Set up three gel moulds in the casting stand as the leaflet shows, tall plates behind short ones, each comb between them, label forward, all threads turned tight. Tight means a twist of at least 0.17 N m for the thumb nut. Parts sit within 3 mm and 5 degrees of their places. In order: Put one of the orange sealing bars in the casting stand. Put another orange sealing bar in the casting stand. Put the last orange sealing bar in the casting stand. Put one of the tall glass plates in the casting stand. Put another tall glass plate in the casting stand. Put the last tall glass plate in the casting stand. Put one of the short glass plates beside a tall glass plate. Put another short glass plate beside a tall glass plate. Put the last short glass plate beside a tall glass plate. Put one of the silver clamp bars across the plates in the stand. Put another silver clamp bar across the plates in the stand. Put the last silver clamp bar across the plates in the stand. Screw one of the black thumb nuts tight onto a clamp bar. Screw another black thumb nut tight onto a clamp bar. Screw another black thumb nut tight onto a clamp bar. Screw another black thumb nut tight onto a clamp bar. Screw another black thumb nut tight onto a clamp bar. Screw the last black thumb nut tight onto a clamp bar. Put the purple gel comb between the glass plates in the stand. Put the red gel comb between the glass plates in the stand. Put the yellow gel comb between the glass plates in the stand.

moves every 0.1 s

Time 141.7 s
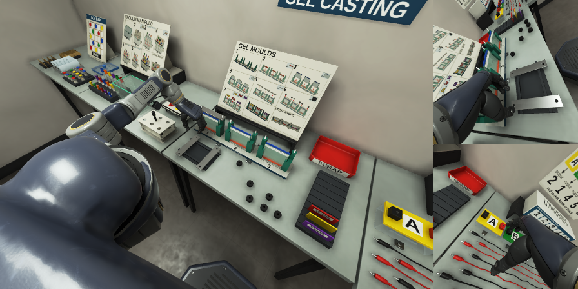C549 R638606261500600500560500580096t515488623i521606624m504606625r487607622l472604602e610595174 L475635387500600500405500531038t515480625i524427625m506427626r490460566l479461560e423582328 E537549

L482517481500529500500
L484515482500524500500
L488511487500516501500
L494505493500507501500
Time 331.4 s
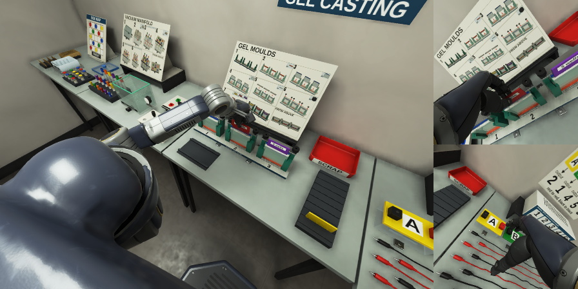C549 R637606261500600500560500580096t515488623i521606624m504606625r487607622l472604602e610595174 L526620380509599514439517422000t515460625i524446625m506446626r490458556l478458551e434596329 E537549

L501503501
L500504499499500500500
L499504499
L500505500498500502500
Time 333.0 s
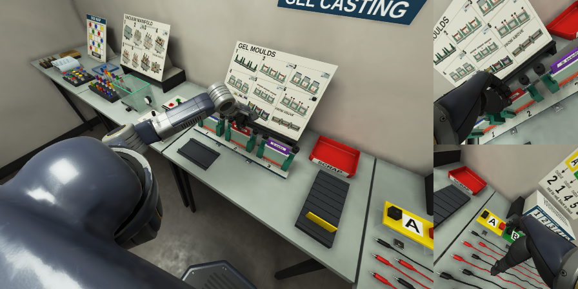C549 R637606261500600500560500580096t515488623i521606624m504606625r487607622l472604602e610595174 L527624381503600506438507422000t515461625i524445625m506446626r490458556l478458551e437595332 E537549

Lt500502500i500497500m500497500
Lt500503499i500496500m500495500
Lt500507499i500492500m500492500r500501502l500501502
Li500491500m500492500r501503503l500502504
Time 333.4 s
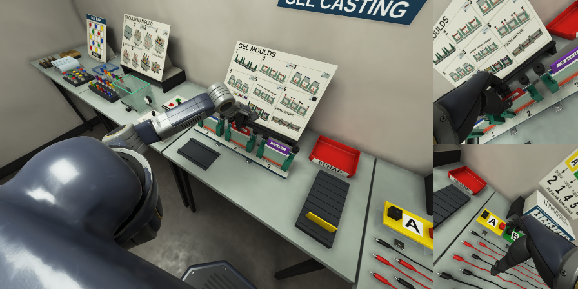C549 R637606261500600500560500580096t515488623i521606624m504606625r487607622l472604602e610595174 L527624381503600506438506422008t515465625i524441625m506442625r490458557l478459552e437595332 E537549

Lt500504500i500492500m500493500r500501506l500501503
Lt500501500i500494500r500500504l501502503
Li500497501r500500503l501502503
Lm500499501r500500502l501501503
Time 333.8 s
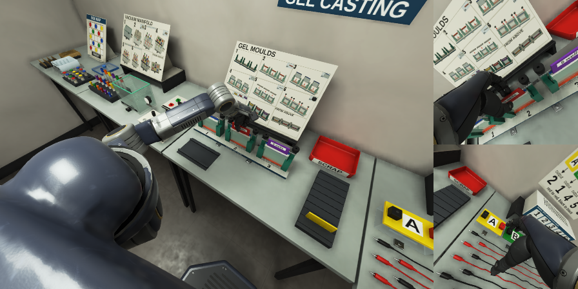C549 R637606261500600500560500580096t515488623i521606624m504606625r487607622l472604602e610595174 L527624381503600506438507422019t515469624i524434625m506435625r490460563l479462557e437595331 E537549

L499499499m500501501r500500502
L499493499i500504500m500502500r500500503l500499502
L500484499t500496499i500502499m500502499r500500502
L500477499t501490498i500504499m500504498r500500499l500499499e501485508
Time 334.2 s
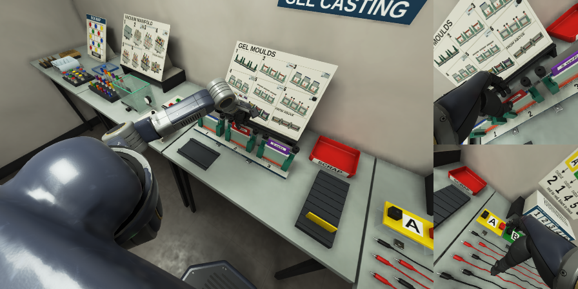C549 R637606261500600500560500580096t515488623i521606624m504606625r487607622l472604602e610595174 L527621381503600506438507422016t515468624i524436625m506437625r490460565l479461559e437593332 E537549

L499475499t501487496i499505499m500505498r500500497l501500497
L499481500t500502500i500499500m500500501r500500501l500500501
L499491500t499509502i500500501l500500502
Ll500500502
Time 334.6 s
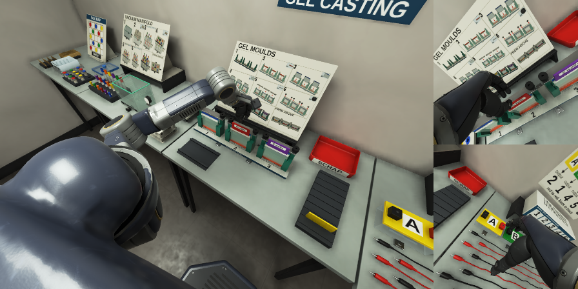C549 R637606261500600500560500580096t515488623i521606624m504606625r487607622l472604602e610595174 L527613381503600506438507422013t515466624i523437625m506438625r490460566l478461559e437588335 E537549

hold
hold
hold
L506502489500508500500
L513505479500516501500
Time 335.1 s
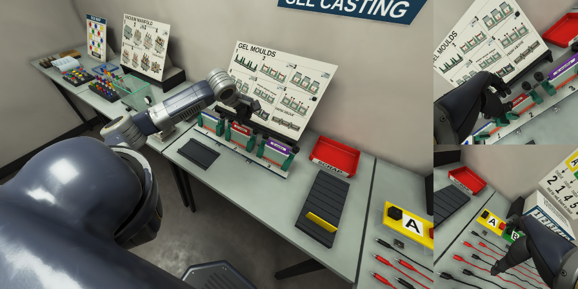C549 R637605261500600500560500580096t515488623i521606624m504606625r487607622l472604602e610595174 L529614378504600505432506427016t515469624i523438625m506438625r490460566l478461559e437589334 E537549

L518507471501523501500
L521507467501529501500e503502501
L521507467501531502500e505500503
L520507468502531502500e509501504
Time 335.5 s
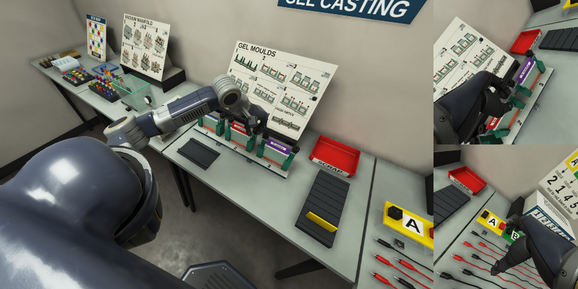C549 R637605261500600500560500580096t515488623i521606624m504606625r487607622l472604602e610594174 L538617364503600506408505462016t515469624i523438625m506438625r490460566l478461559e439590335 E537549

L519507469501531501500e511502504
L518506471501531500500e513502504
L517506472502531500500
L517506472502531500500
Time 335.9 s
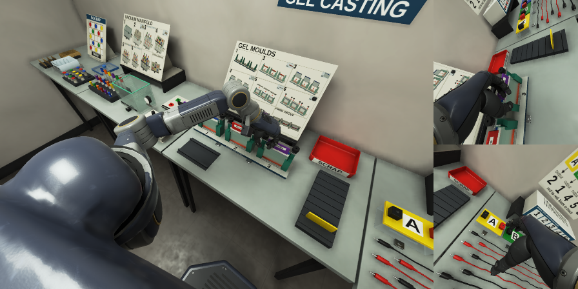C549 R637605261500600500560500580096t515488623i521606624m504606625r487607622l472604602e610594174 L546621352505600507400504509016t515469624i523438625m506438625r490460566l478461559e444591337 E537549

L517506472502531500500
L516506473502531500500
L516506474502531500500e527498507
L516506474502531500500e529496507
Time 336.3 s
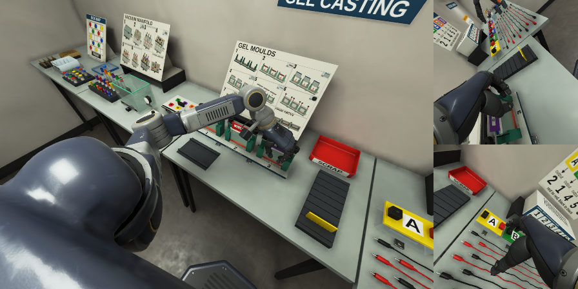C549 R637605261500600500560500580096t515488623i521606624m504606625r487607622l472604602e610594174 L554623340508599507416503554016t515469624i523438625m506438625r490460566l478461559e455591339 E537549

L516505474502531499500e531497505
L516505474501531499500e533497503
L515506474501530499500e535497502
L516506474502530499500e537496500
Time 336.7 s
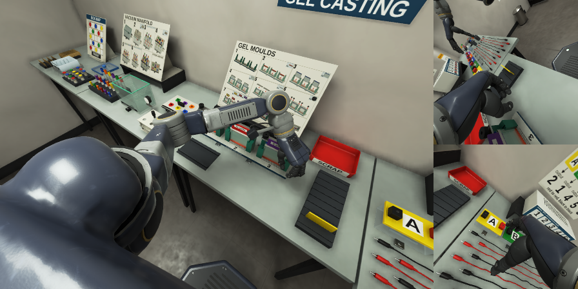C549 R637605261500600500560500580096t515488623i521606624m504606625r487607622l472604602e610594174 L562626329512599504449502586016t515469624i523438625m506438625r490460566l478461559e469589341 E537549

L516506474502531498500e539495498
L516506473501531498500e541495495
L517506472501531498500e543494492
L518506472501531498500e544492489
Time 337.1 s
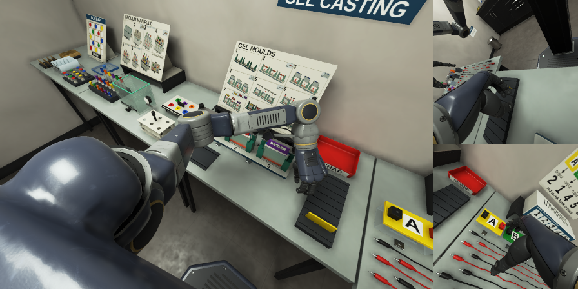C549 R637606261500600500560500580096t515488623i521606624m504606625r487607622l472604602e610595174 L570629316516599499495501600016t515469624i523438625m506438625r490460566l478461559e487588339 E537549

L518506471501531498500e545491486
L518506470500531498500e546492481
L520507469500530498500e549492475
L521507468500529498500e548490470
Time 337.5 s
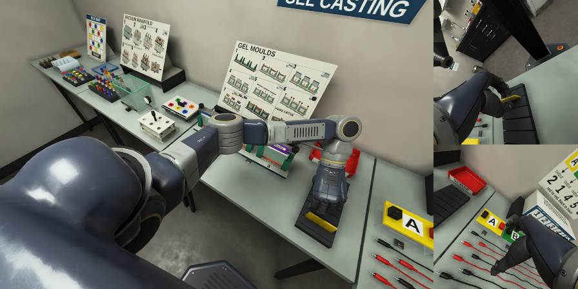C549 R637605261500600500560500580096t515488623i521606624m504606625r487607622l472604602e609594174 L579633303516598492541501591016t515469624i523438625m506438625r490460566l478461559e507584331 E537549

L518507471500525498500e541490470
L514505477500519498500
L507502487500510499500
hold
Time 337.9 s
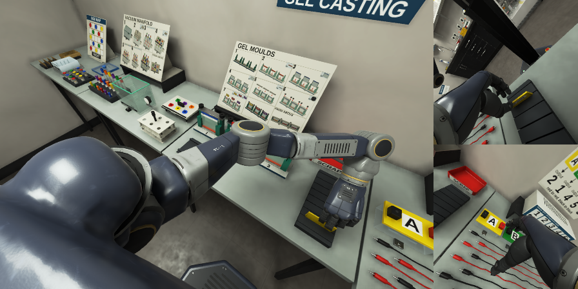C549 R637606261500600500560500580096t515488623i521606624m504606625r487607622l472604602e609595174 L584635295515598488561500579016t515469624i523438625m506438625r490460566l478461559e521581321 E537549

hold
hold
hold
hold
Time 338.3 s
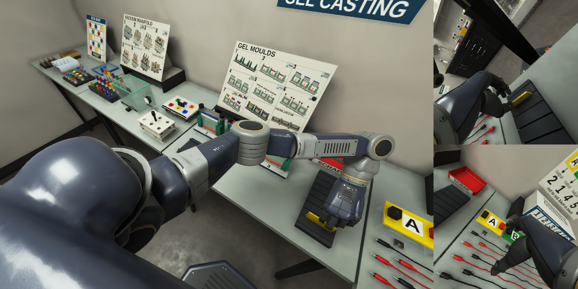C549 R637606261500600500560500580096t515488623i521606624m504606625r487607622l472604602e609595174 L585635295516598488561500580016t515469624i523438625m506438625r490460566l478461559e521581321 E537549

hold
L497499500
hold
hold
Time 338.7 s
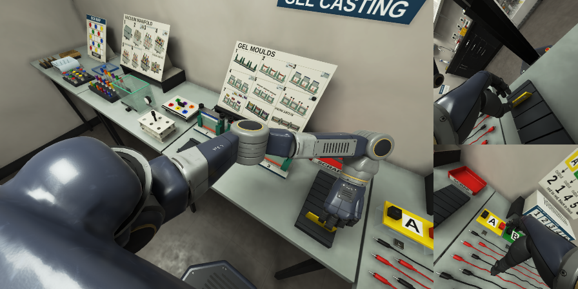C549 R637606261500600500560500580096t515488623i521606624m504606625r487607622l472604602e609595174 L584635295516598488561500580016t515469624i523438625m506438625r490460566l478461559e520581321 E537549

hold
L500508500
L501515500
L501516500
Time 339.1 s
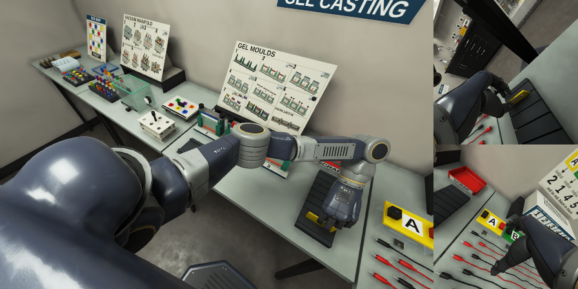C549 R637606261500600500560500580096t515488623i521606624m504606625r487607622l472604602e609595174 L585639295516598488561500580016t515469624i523438625m506438625r490460566l478461559e521582320 E537549

L500514500t500496500i500504500m500504500
L499511500t500495500i500505500m500505500
L498508500t500495500i500506500m500505500
L498505500t500496500i500506500m500505500
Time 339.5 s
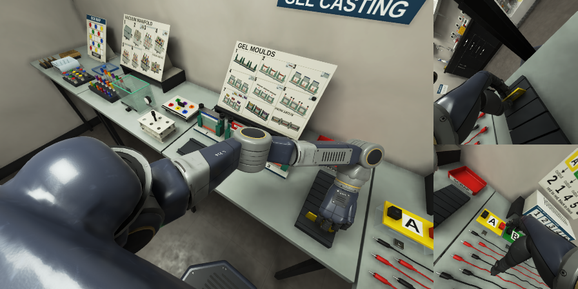C549 R637606261500600500560500580096t515488623i521606624m504606625r487607622l472604602e609595174 L585644295516598488561500580005t515464624i523444626m506443626r490460566l478461559e522584318 E537549

Lt500496500i500506500m500505500
Lt500496500i500505500m500506500
Lt500499499i500503499m500501499
Lt501494498i499505498m500503498r500500499
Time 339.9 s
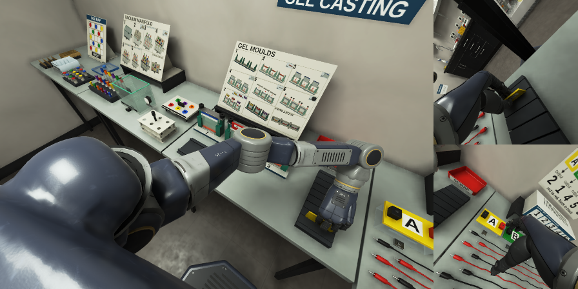C549 R637606261500600500560500580096t515488623i521606624m504606625r487607622l472604602e610595174 L585644295516598488561500580001t515463625i524446626m506446626r490460566l478461559e522584318 E537549

Lt501488496i498507497m500505497r500500497l501500497
Lt501485495i498508497m499506497
Lr500500497
Li498509496m499507496r500500497l501500498
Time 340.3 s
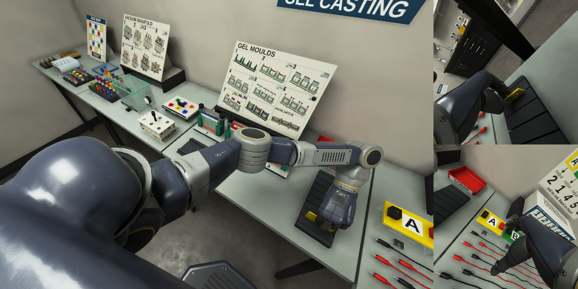C549 R637606261500600500560500580096t515488623i521606624m504606625r487607622l472604602e609595174 L585644295516598488561500580000t515461624i524447626m506447625r490460562l479461556e522584318 E537549

Ll501500498
L498494500t502486495m500507497r500500497l500500498
L498485500l500500498
L495482503499498500500r500499497l500500498
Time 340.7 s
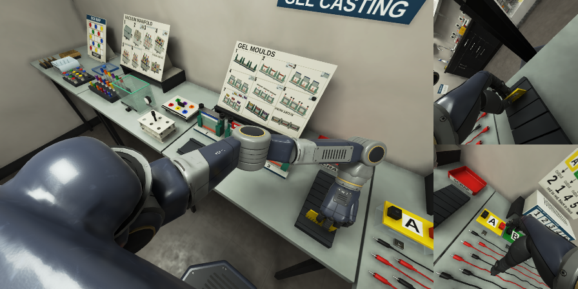C549 R637606261500600500560500580096t515488623i521606624m504606625r487607622l472604602e609595174 L585640295516598488560500580000t515461624i524447626m506447625r490460559l479461554e521583319 E537549

L489486509499494500500
L479489519499487500500l500499498e470503528
L469489530499479500500r499499498e452507537
L461487536499472501500e439512536
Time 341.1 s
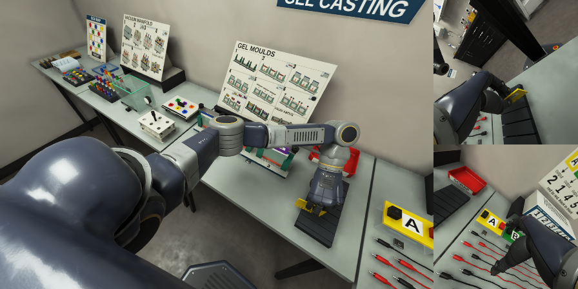C549 R637606261500600500560500580096t515488623i521606624m504606625r487607622l472604602e609594174 L575635306518598491539501592000t515461624i524447625m506447625r490459557l479460551e507585330 E537549

L459486537498469501500e434513529
L460487536498468500500r500498499l500499500e434512521
L462488535498468500500e436511513
L463489534498468500500e439511505
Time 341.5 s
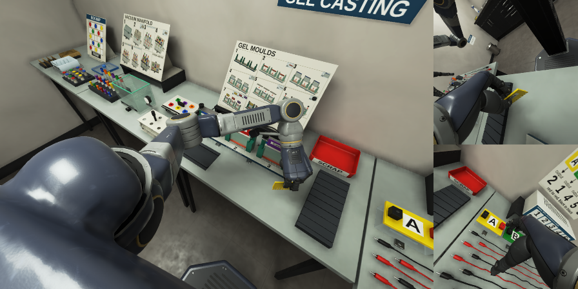C549 R637605261500600500560500580096t515488623i521606624m504606625r487607622l472604602e610594174 L558629322521598498490504599000t515461624i524447625m506447625r490457556l478459551e478590340 E537549

L464489533498468500500e442510499
L465490532498468500500e445509494
L466491531499467500500e449508489
L467491531499467500500e453508485
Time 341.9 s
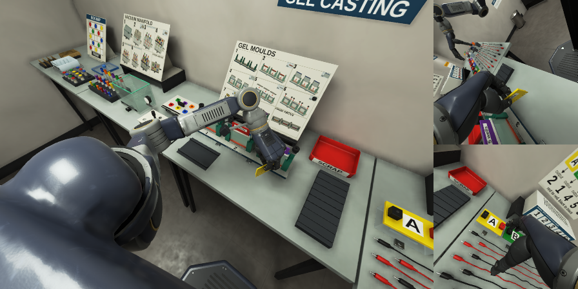C549 R637605261500600500560500580096t515488623i521606624m504606625r487607622l472604602e610595174 L543625336520598506443507582000t515461624i524447625m506447625r490457556l478459551e453595337 E537549

L468491531499468499500e457507483
L468492531499468499500e461506482
L468492531499468499500e466505481
L469493531499468499500e469505480
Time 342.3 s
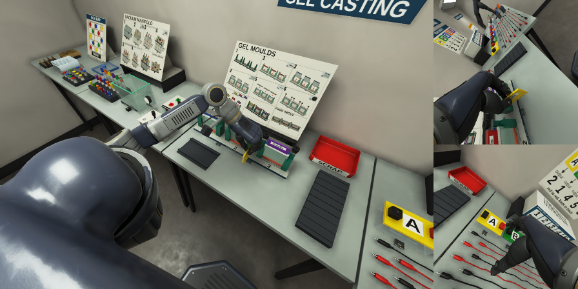C549 R637605261500600500560500580096t515488623i521606624m504606625r487607622l472604602e610595174 L529621351517598513411509545000t515461624i524447625m506447625r490457556l478459551e435598329 E537549

L469494532500468499500e473504480
L470495533500468499500e477503481
L471496535500468498500e481502483
L471497537500468499500
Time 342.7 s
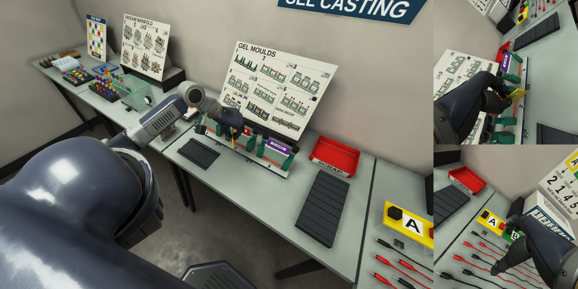C549 R638605261500600500560500580096t515488623i521606624m504606625r487607622l472604602e610595174 L516620366511597520401512497000t515461624i524447625m506447625r490457556l478459551e425599320 E537549

L471497538501468499500
L471497541501467499500
L471498543501467499500e496498498
L472498546502468499500e500496503
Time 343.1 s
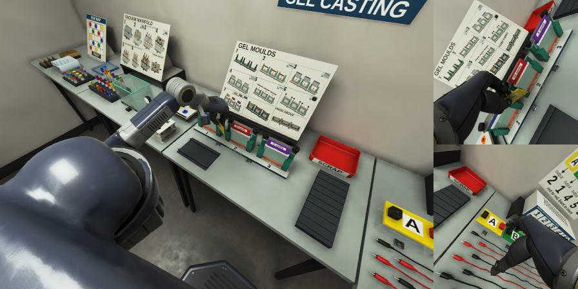C549 R638605261500600500560500580096t515488623i521606624m504606625r487607622l472604602e610595174 L502619385502597523414513450000t515461624i524447625m506447626r490457556l478459551e422599317 E537549

L472498548502469499500e505496508
L476499543501474499500e507496510
L481499534501481500500e507496510
L488498522501488500500e506497508
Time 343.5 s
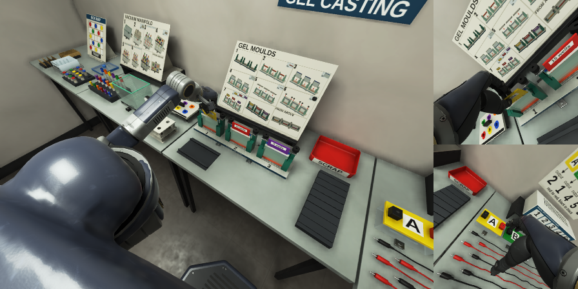C549 R638605261500600500560500580096t515488623i521606624m504606625r487607622l472604602e610594174 L492618402494597524437515424000t515461624i524447625m506447626r490457556l478459551e424597320 E537549

L495499509501495500500e503498504
hold
hold
hold
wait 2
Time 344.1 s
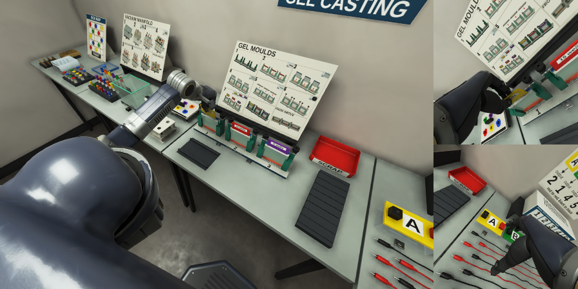C549 R637605261500600500560500580096t515488623i521606624m504606625r487607622l472604602e610594174 L492618404494597524439515423000t515461624i524447625m506447626r490457556l478459551e424597321 E537549

L501499498
hold
hold
hold
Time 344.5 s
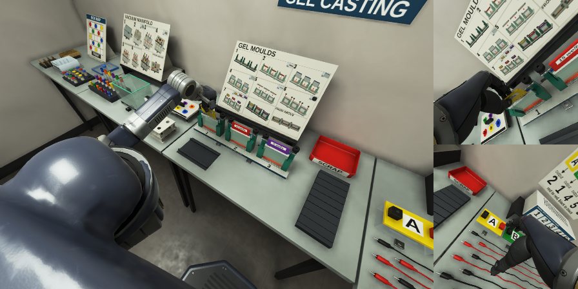C549 R637605261500600500560500580096t515488623i521606624m504606625r487607622l472604602e610594174 L492618404494597524438515423000t515461624i524447625m506447626r490457556l478459551e424597321 E537549

L500500500499498501500
L502501502498495502500
L504502503498495502500
L504502503499497501500
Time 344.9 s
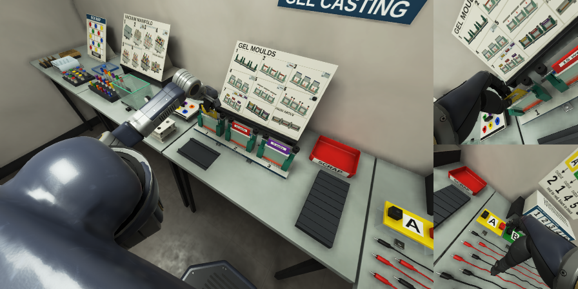C549 R637605261500600500560500580096t515488623i521606624m504606625r487607622l472604602e610594174 L493619405490597521443512419000t515461624i524447625m506447626r490457556l478459551e426596324 E537549

L502502502
L500502500
L499504500
L499504500499500500500
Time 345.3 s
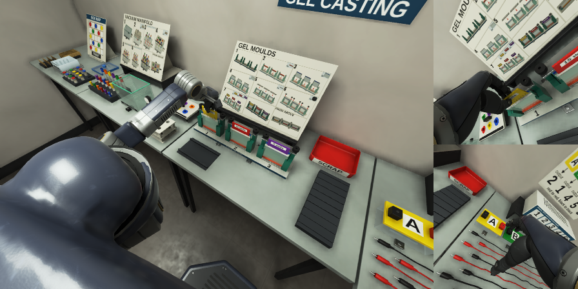C549 R637605261500600500560500580096t515488623i521606624m504606625r487607622l472604602e610594174 L494621405490597521443512419000t515461624i524447625m506447626r490457556l478459551e427596324 E537549

L500504500498500502500
L501504500496500503500
L501504500495500503500
L500504500496500503500
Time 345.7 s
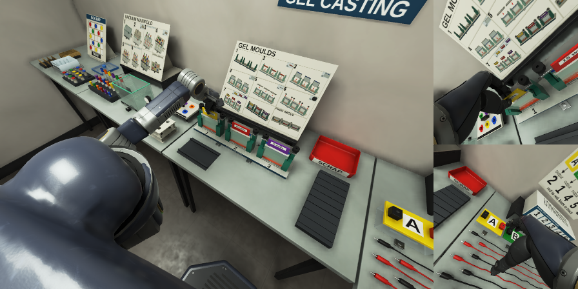C549 R637605261500600500560500580096t515488623i521606624m504606625r487607622l472604602e610594174 L494623405486598515443504418000t515461624i524447625m506447626r490457556l478459551e429595327 E537549

L500503500498500502500
L499503500499500501500
hold
L499500500500500500500
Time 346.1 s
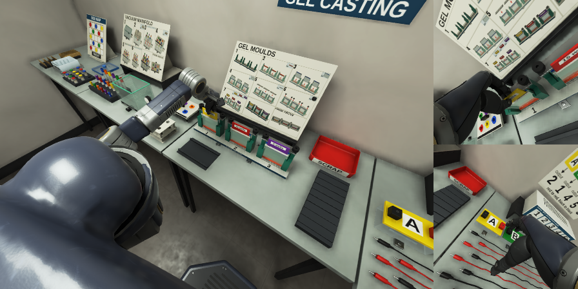C549 R637605261500600500560500580096t515488623i521606624m504606625r487607622l472604602e610595174 L494623406485598514443503418000t515461624i524448625m506447626r490457556l478459551e430594328 E537549

hold
hold
hold
Lt503485495m499507496
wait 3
L498500500
hold
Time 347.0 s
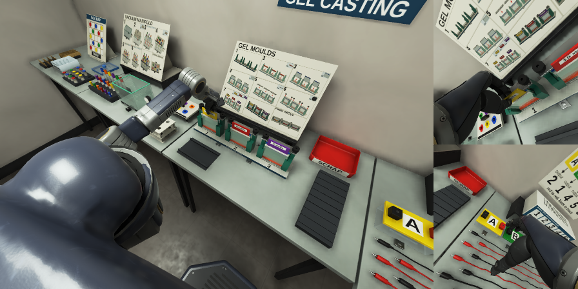C549 R637605261500600500560500580096t515488623i521606624m504606625r487607622l472604602e610594174 L494623406485598514443503418000t515461624i524448625m506447625r490457556l478459551e430594328 E537549

L498500500
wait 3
L500501499
L500503499
L499504499
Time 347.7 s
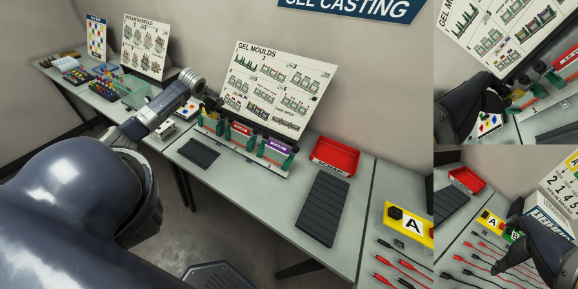C549 R637605261500600500560500580096t515488623i521606624m504606625r487607622l472604602e610595174 L494623406485598514443503418000t515461624i524448625m506447625r490457556l478459551e430594328 E537549

L499504499499500501500
hold
hold
L499500500500500500500
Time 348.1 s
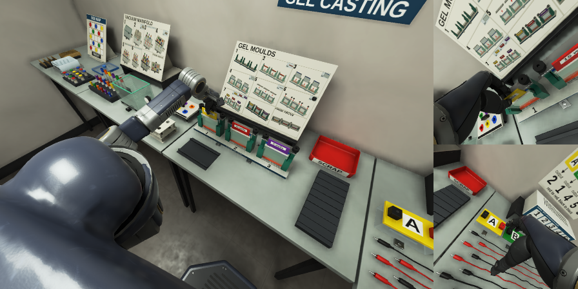C549 R638605261500600500560500580096t515488623i521606624m504606625r487607622l472604602e610595174 L494623406485598514443502418000t515461624i524448625m506447625r490457556l478459551e430594328 E537549

hold
hold
L499500499
hold
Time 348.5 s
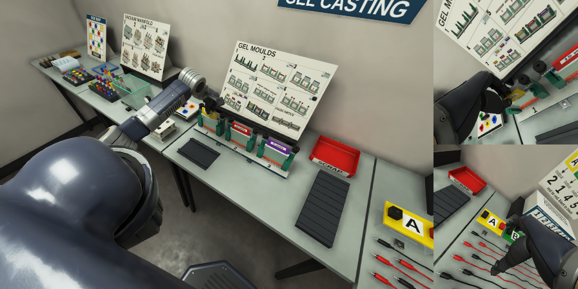C549 R637605261500600500560500580096t515488623i521606624m504606625r487607622l472604602e610594174 L493623406485598514443502418000t515461624i524448625m506447625r490457556l478459551e430594328 E537549

hold
Lt502487496i498507498m500506497
Lt501495498i499503499m500503499
Lt500501500i500499500m500499500
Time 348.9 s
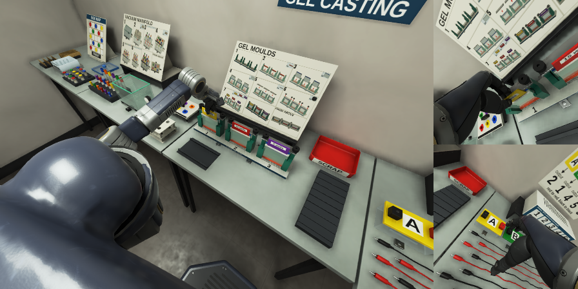C549 R637605261500600500560500580096t515488623i521606624m504606625r487607622l472604602e610594174 L493623406485598514443502418000t515462624i524447626m506446626r490457556l478459551e430594328 E537549

Lt500502500i500498500m500498500
Lt500502500i500496500m500497500
L500499499t500503500i500495500m500496500
Lt500506500i501490501m500494500r500502504l500501502
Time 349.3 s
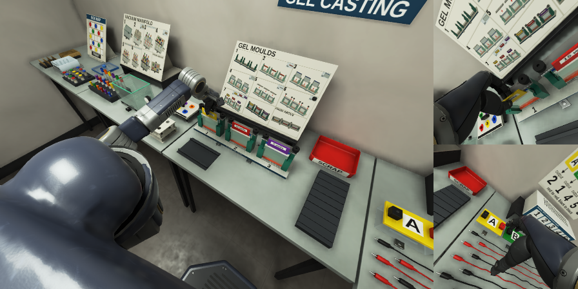C549 R637605261500600500560500580096t515488623i521606624m504606625r487607622l472604602e610594174 L494623406485598513443502418007t515465625i524444625m506442626r490457556l478459551e430594328 E537549

Lt500504500i500490500l501502505
Li500493500m500497500r500502507
Li499497500
Li500501500r500500503l500500502
